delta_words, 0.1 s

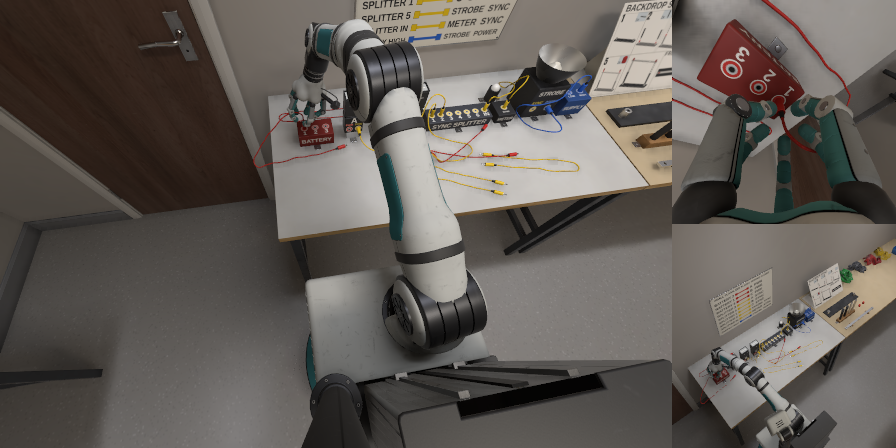R -109 674 738, -28 96 -2, -96 -28 1, 39, tips 0 -27 147, 26 -9 147, 16 22 147, -16 22 147, -26 -9 147. Base. Camera 1539, 0 90 44, 100 0 0

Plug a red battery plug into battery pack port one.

R up 1 open 1t500501500i500500500m500499500r500500500l500500500 B500500500
